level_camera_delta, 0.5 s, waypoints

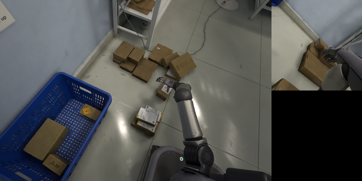R 307 971 538, -32 93 19, -73 -37 58, 81, tips 13 -25 95, 18 103 95, 3 104 96, -11 104 94. Base. Camera 1104, 9 89 45, 100 -10 0

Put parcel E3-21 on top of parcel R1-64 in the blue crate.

R564511514479496462500t499500500i500500500m500500500r500500500 B500500500
